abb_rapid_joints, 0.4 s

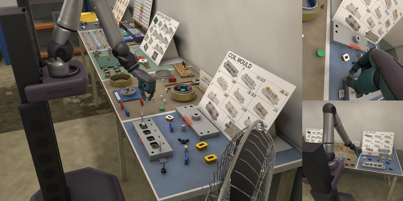R joints 5 25 -20 136 33 -18 -28, 385 -194 101, -11 -21 -97, 85 -53 2, 0, tips 15 37 124, 16 57 125, 7 44 64, -10 41 57, -21 41 51. Torso joints 694. Base. Camera 46 -1335 706, 26 85 -46, 95 -32 -4
MoveAbsJ [4.7,24.6,-20.1,135.7,32.8,-17.8,-27.5], vmax, fine, tool0;
g_MoveTo 0.0;
Set_thumb [14.6,36.9,124.1];
Set_index [16.1,56.6,125.3];
Set_middle [6.6,44.5,63.9];
Set_ring [-9.8,41.3,56.9];
Set_little [-21.5,41.0,51.5];
Set_torso [693.9];
Set_base [0.0,0.0,0.0];

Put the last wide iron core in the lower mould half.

MoveAbsJ [40.6,26.7,-7.3,130.4,-23.2,-21.3,-7.0], vmax, fine, tool0;
Set_thumb [16.7,53.5,117.8];
Set_index [18.9,40.5,118.7];
Set_middle [6.6,44.3,63.8];
Set_ring [-10.0,42.4,55.8];
Set_little [-21.1,40.9,51.5];
Set_base [0.0,0.1,0.0];
